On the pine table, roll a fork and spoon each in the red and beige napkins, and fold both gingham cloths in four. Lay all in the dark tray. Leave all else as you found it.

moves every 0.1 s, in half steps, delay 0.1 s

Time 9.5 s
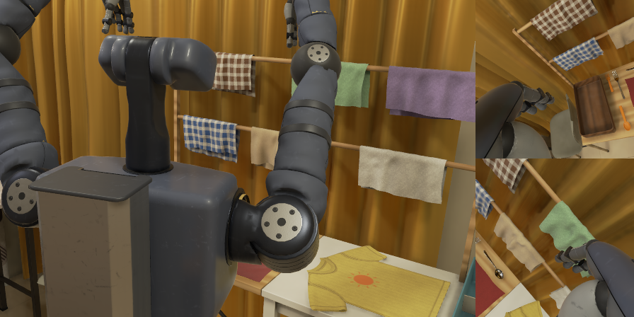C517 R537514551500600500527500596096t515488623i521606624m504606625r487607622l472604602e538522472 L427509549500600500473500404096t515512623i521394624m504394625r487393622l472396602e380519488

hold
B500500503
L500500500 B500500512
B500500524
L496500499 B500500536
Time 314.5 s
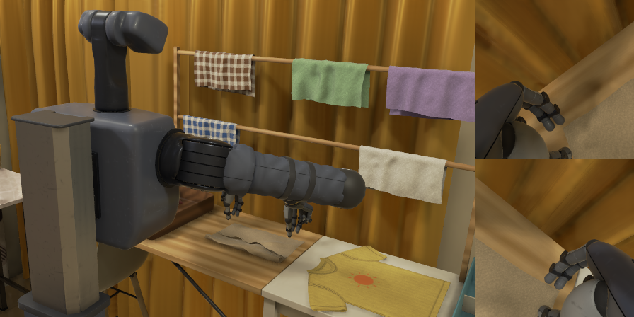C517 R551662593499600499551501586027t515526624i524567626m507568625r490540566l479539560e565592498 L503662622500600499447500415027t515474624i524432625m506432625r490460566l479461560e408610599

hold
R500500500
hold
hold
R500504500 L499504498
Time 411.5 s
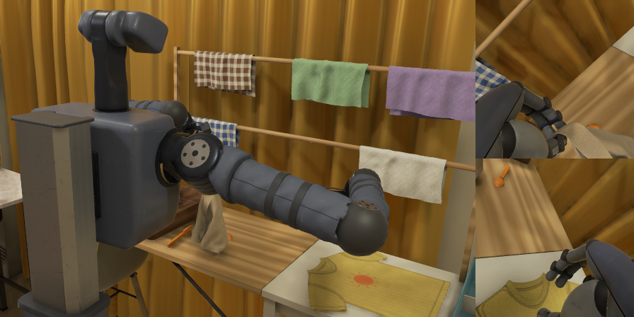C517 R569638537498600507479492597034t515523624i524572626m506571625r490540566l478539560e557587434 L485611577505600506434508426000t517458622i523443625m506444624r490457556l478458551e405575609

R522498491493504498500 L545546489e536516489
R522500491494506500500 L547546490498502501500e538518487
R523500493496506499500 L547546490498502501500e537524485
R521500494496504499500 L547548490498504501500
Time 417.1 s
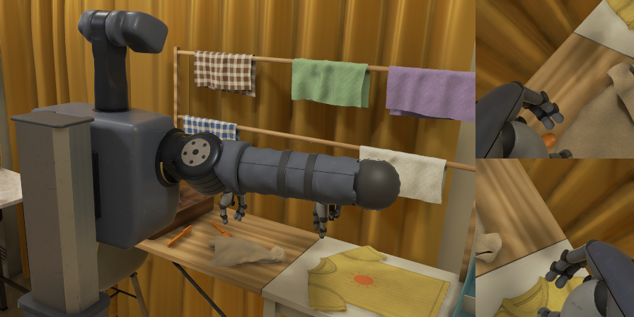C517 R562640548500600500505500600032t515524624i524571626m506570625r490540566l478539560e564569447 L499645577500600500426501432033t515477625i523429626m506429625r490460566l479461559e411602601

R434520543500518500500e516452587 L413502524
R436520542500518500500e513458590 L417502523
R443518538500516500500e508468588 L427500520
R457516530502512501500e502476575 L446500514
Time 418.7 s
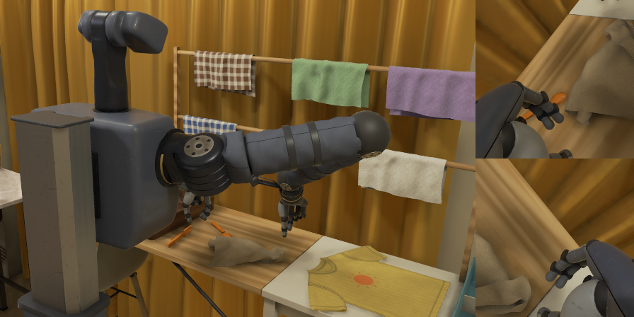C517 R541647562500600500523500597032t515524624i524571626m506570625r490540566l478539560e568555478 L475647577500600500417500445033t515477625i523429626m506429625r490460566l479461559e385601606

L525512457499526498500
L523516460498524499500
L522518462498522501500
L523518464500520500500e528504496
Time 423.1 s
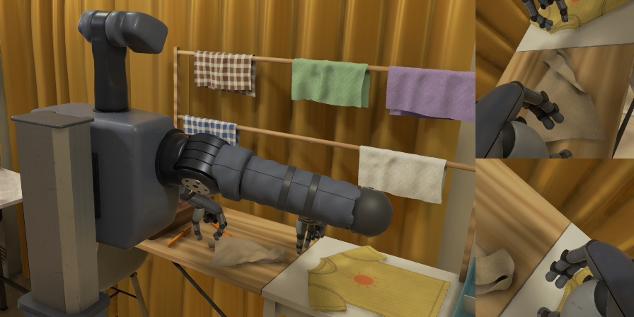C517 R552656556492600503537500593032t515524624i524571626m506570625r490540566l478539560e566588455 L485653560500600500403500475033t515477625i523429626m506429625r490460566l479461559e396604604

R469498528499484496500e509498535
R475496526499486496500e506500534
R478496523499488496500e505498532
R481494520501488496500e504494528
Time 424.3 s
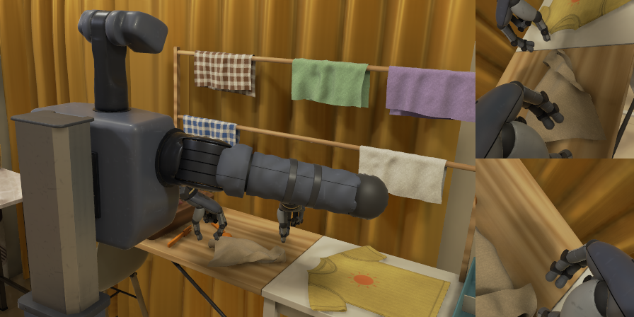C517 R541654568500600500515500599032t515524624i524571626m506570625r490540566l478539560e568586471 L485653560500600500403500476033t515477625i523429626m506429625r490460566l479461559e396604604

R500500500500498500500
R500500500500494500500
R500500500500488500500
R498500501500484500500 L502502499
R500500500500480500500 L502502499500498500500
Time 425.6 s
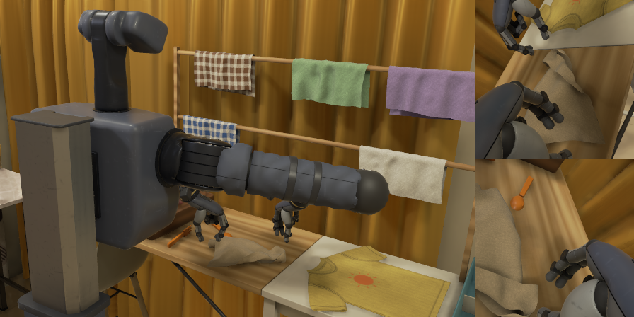C517 R540655568500600500465500594032t515524624i524571626m506570625r490540566l478539560e569584473 L486654560500600500404500474033t515477625i523429626m506429625r490460566l479461559e398606603

R499502502500464500500 L503502497
R498502501500466500500 L503502497500498500500
R498502501500466500500 L503502497
R498502501500466500500e500500521 L503504497
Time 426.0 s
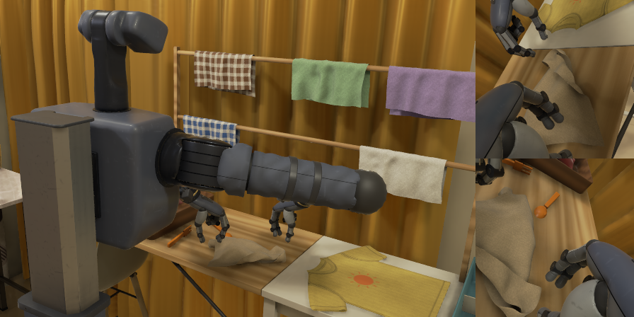C517 R540655569500600500441500581032t515524624i524571626m506570625r490540566l478539560e569585476 L487654559500600500404500472033t515477625i523429626m506429625r490460566l479461559e399606603

R498502501500468500500 L504504499500498500500
R501500502500470500500 L504504499
R499502502500468500500 L503504497
R498502501500468500500 L505504496502498499500
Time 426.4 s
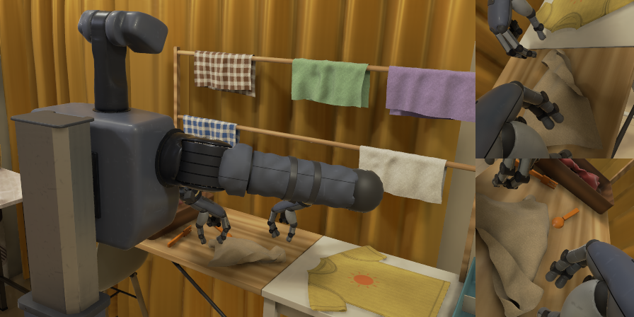C517 R540655569500600500423500564032t515524624i524571626m506570625r490540566l478539560e568586481 L488655559500600500404500471033t515477625i523429626m506429625r490460566l479461559e400607602

R498502501500468500500 L506504498
R498502501500466500500 L505506496499498498500
R497504503500466500500 L505506496499498498500
R499504502499468498500 L505506496
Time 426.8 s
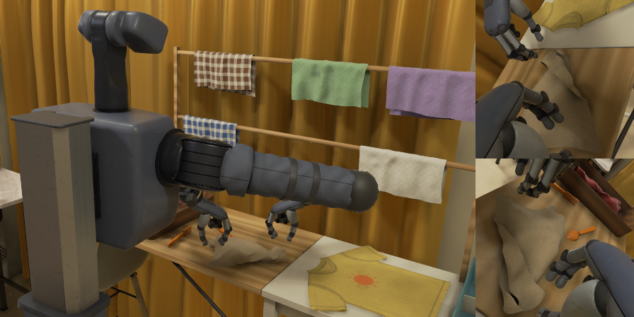C517 R539656569500600501409499542032t515524624i524571626m506570625r490540566l478539560e568588486 L489657558500600500405500470033t515477625i523429626m506429625r490460566l479461559e401609601

R499502502498468499500 L507506496500498500500
R499502502498468501500 L507506496
R498504501500468500500 L505508496499498498500
R498504501500468500500e493498531 L505508496501498498500
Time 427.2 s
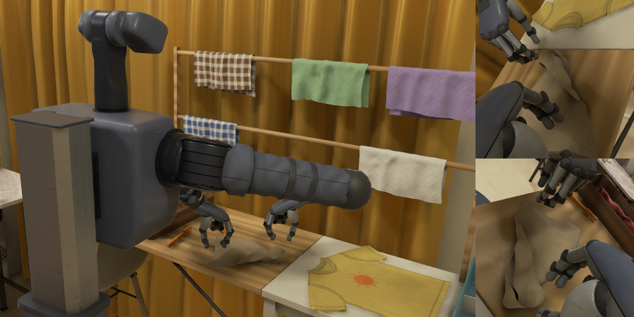C517 R539656570500600500402500518032t515524624i524571626m506570625r490540566l478539560e566590493 L491658557501600500405501469033t515477625i523429626m506429625r490460566l479461559e403610600

R496504501500468500500 L505506496502498499500
R498504501500468500500 L505508496500498500500
R498506501500468500500 L505510496500498500500
R499508502499466498500 L505512496500496500500
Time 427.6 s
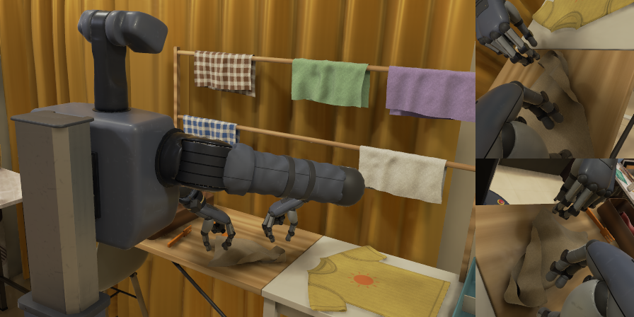C517 R539657570500600500400500493032t515524624i524571626m506570625r490540566l478539560e564591500 L492660557502600501406502467033t515477625i523429626m506429625r490460566l479461559e404612599

R499510502499462498500 L505512496
R498510501500462500500 L505512496499498498500
R498510501500466500500 L505512496e505502496
R498510501499470498500 L505512496502498499500
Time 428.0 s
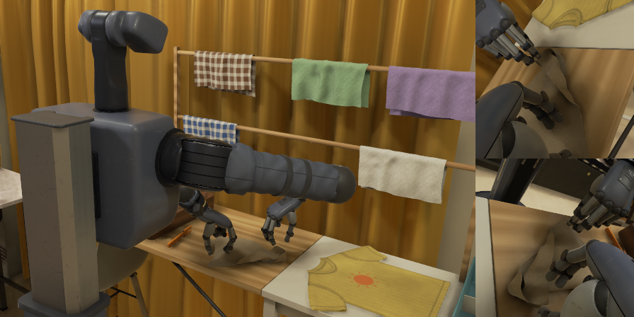C517 R538659570500600500406500465032t515524624i524571626m506570625r490540566l478539560e561592507 L493662556502600500406502465033t515477625i523429626m506429625r490460566l479461559e405614598

R498506501500474500500 L504510499
R500504500500480500500 L502508499500498500500
R500504500499488498500 L502504499
R498502501500494500500
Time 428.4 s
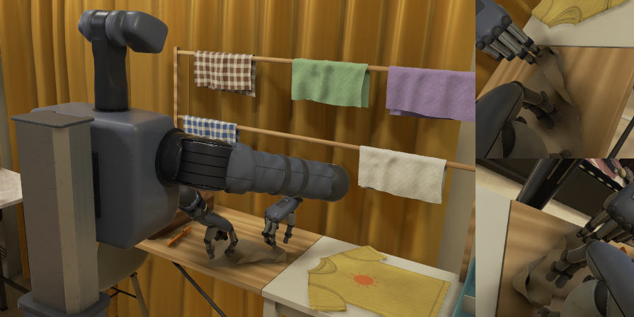C517 R538661570500600500415500447032t515524624i524571626m506570625r490540566l478539560e559593512 L494665556502600501407502464033t515477625i523429626m506429625r490460566l479461559e406614597

hold
hold
R500506500 L499506498
R501514498 L498512499
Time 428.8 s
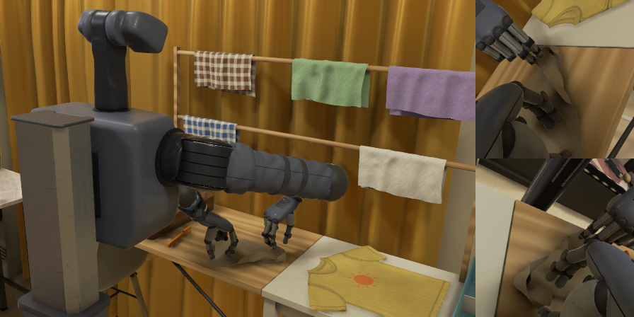C517 R538662571500600500416500445032t515524624i524571626m506570625r490540566l478539560e558593513 L494665555502600501407502464033t515477625i523429626m506429625r490460566l479461559e406614597

R501520498e499500502 L498518501
R501524498 L500522500
R501520498 L500520500
R501516498 L499514498
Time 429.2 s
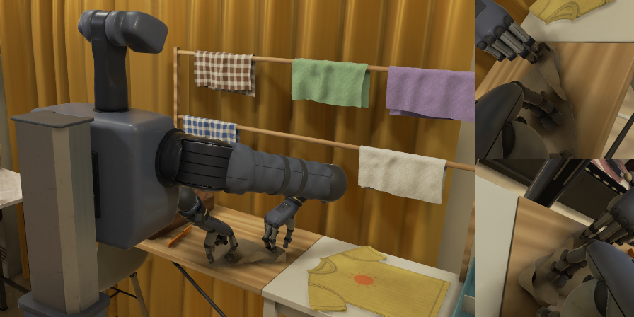C517 R539666570500600500416500445032t515524624i524571626m506570625r490540566l478539560e558594513 L494669555502600501407502464033t515477625i523429626m506429625r490460566l479461559e406616596

hold
L498508501t501499500
hold
Rt500503500i500497500m500499500 Lt502496499i500503499m500502499
Rt501509498i500494499m500495499r500501499l501500498 Lt502488497i500507498m500506498r500500498l500500498
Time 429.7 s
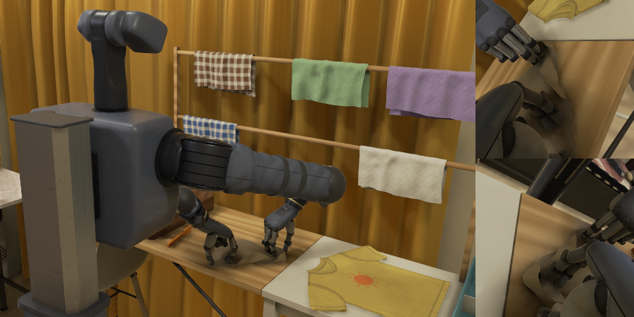C517 R539668570500600500416500445032t515524624i524571626m506570625r490540566l478539560e558595513 L494670555502600501407502464033t514477624i523429626m506429625r490460566l479461559e406617595

Rt500504499i500497499m500498499r500501500l501500500 Lt503480495i499510498m500509497r500500497
Rt500499500i500501500m500499500 Lt502481495i499509498m500508498l501500497
Ri500502500r500500501l500500501 Lt501487497m500506499r500500497
Lt500498500i500503500m500502500r500500497l501499498
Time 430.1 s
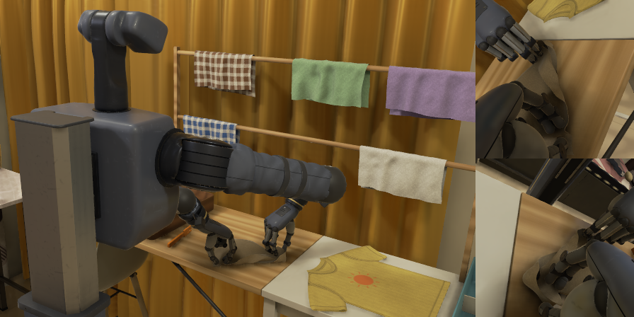C517 R539668570500600500416500445024t515529623i524567625m506568625r490541566l479539559e558595513 L494670555502600501407502464008t516461620i523438624m506437623r490460563l479461557e405617595

Rt500501500i500499500 Lt499502502i500501501m500501501l501500498
Rt501508499i500496500m500496499r500500498l500500499 Lt499505502i501500501m500500501r500500497l500500498
Rt500503500i500499500m500499500r499500500l500501500 Lt499506502l500500498
Rt500509498i499496499m500495499r500500498l500501498 Lt500505502m500500501r500499498
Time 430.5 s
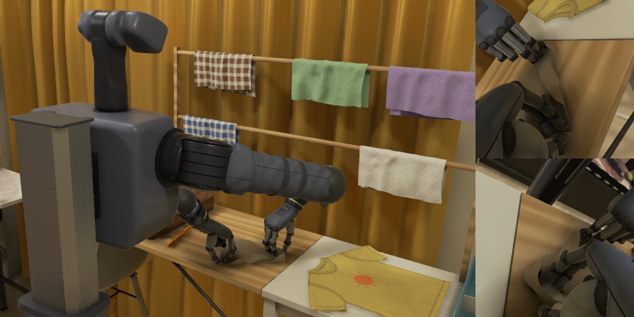C517 R539668570500600500416500445024t515528624i524567625m506568625r490541566l479539560e558595513 L494670555503600501407503464005t516460621i523440624m506439623r490460561l479460555e405617595

Rt499499500i500499500m500500501r500500501l500500501 Li500499501
Rt500506498i500496499m500497499r500500499l500500499 Lt500505502i500498501m500498501r500500502l500500502
Rt500498501i500501500m500500501r500500501l500499501 Lt499508502i500496501m500497501r499499504
Rt501506498i500497499m500496498r500500499l501500499 Lm500497501r500501506l500501505
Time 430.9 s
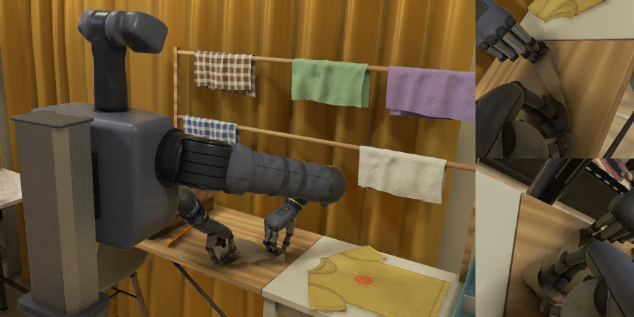C517 R539668570500600500416500445015t515534623i523563625m506564625r490540565l478539559e558595513 L494670555503600501407503464009t516463623i523440624m506438624r490460560l479460554e405617595

Rt500495502i500502501m500501501r500500501l501500501 Li501498501m500500501
Rt500504499i500497500m500497499r500500499l501500499 Lt500504501i501498500m500500501r500501504l500501504
Rt501510497i499494499m500494498r500500497l500500498 Lt500497500i500502500m500503499r500500501l500500501
Rt502518494i499491497m500491496r500500497 Lt501490498i499505499m500505498r500500498l501499498
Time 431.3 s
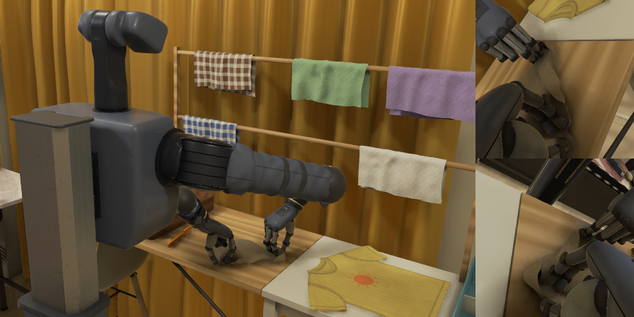C517 R539668570500600500416500445013t515534623i523563625m506562625r490540565l479539559e558595513 L494670555503600501407503464014t515466623i524437625m506437625r490460566l478461559e405617595

Ri499492498m500492497r500500497l501500497 Lt501488496i499506498m500506497
Rt500507498m500496499r500500497 Lt501492498i499504499r500500497
Rt500502500i500498500m500498500l501501498 Lt500499500i500501500m500501500r500500497l501500498
R500500500t500499501m500499501r500500497l500500498 Lt500504502i500499501m500499501r500500497l500500498
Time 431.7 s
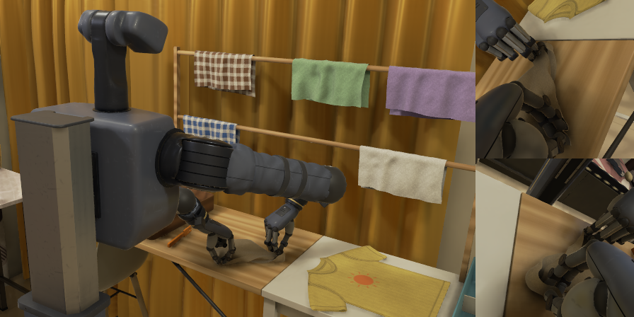C517 R539668570500600500416500445000t516545620i523557624m506556623r490540561l479539555e558595513 L494670555503600501407503464000t516457621i523442624m506442623r490460563l479460557e405617595

Rt500501500m500498500l500500498 Lt500498500i500502500m500502500r500500497l500500498
Rt499500501i500498500r500501497l500500498 Lt501494498i500504499m499504499r500500497l500500498
Rt500506498i499495499m499496499l500501498 Lt501488496i499507498m499507498l500499498
Rt501510496i499493498m499494498 Lt501488495i499507497m499507497r500499498l500499498
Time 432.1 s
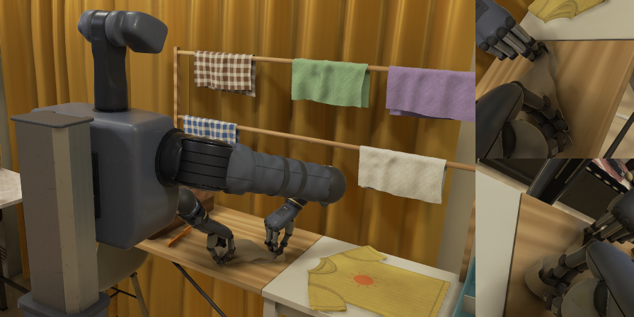C517 R539668570500600500416500445000t516543621i523557624m506556623r490541558l479540553e558595513 L494670555503600501407503464000t516456621i523443624m506443624r490460559l479460554e405617595

Rt501512495i499492497m499493497r499501499l500501499 Lr500499498l500499498
Rm500493497l500501499 Lt501489495i499508498m500506497
Rr500501499 Lr499499499
Rm500493497r500501499l500501499 Lr499499499l500499499
Ri498492497 Lt501488495m500507497
Rr500501499 Lr500499499
Rt501512495 Li499508497r500498499
hold
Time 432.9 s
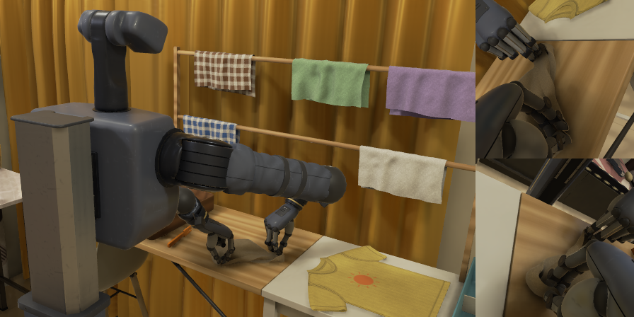C517 R539668570500600500416500445000t516545621i523557624m506555624r490543556l478542551e558595513 L494670555503600501407503464000t516455621i524443625m506444624r490458556l478458551e405617595

Lm499507497
Ri499491497 Li498508497
hold
Rm499492496
hold
R500498500 L498500501
R500490500500502500500 L497494503
R500482500500504500500 L497484505501502502500
R498476499500506500500m500493497 L495474506499504502500
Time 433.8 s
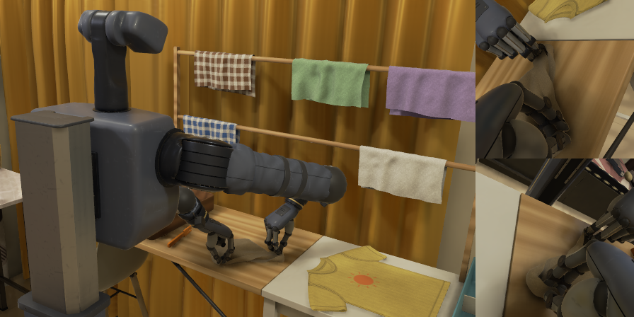C517 R539667570500600500416500446000t516545621i524556625m505554624r490543556l478542551e558594513 L494670556502600501407503464000t516455621i523444624m506444624r490457556l478458551e405617596

R495472497500508500500 L494468508498506501500
R494468495500512500500 L494466514500506500500e493470519
R494466495500518500500i498491497 L493466519501508502500
R494464493500522500500 L490464522499510502500t502487495
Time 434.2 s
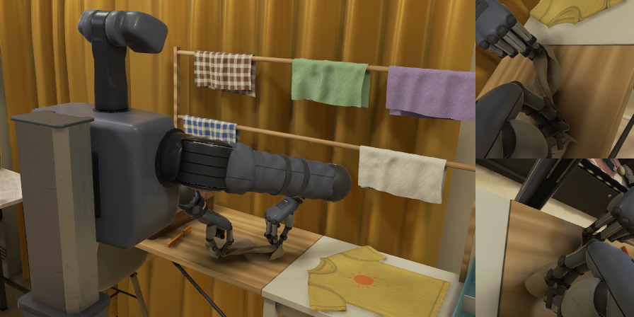C517 R538661569500600500413500451000t516545621i524556625m506554624r490543556l478542551e560592510 L493663558502600500406502467000t515455621i523444624m506445624r490457556l478458551e404612599

R494466493498522501500t501513495 L491466519499512502500
R494474495500516500500 L493474517501510502500m500507497
R495486497500510500500m500493497 L495486512i498509497
Ri498490496 L499494504
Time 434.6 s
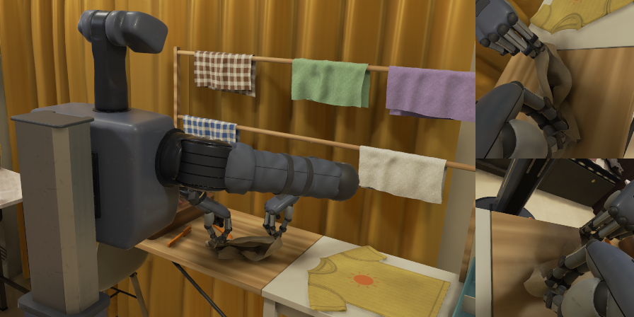C517 R537654568500600500406500465000t516545622i524556625m506554624r490543556l478542551e563589505 L491656562500600500403500475000t516455622i523443625m506444624r490457556l478458551e401605603

R500498500 Lm500508497
Rt501514494 Lt502487494
hold
R499500498500502500500 L498500501498502501500t502486494m499508496
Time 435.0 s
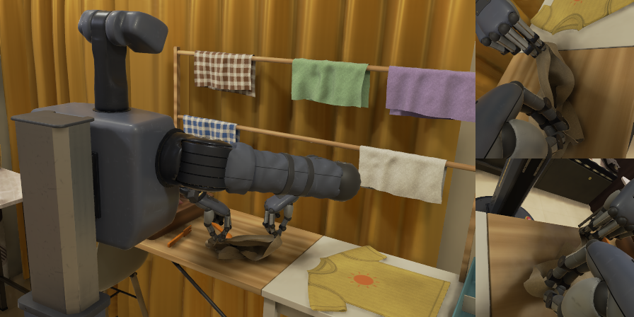C517 R536653568500600500406500467000t516545622i524556625m506553624r490543556l478542551e563589504 L491655562500600500403500475000t515455622i523444625m506445624r490457556l478458551e400605603

R499494496500506500500 L497494505498504501500
R496484495500510500500 L495484510500506500500
R493472492500518500500 L490472516500512500500
R490462486500524500500e514478464 L488462522500518500500
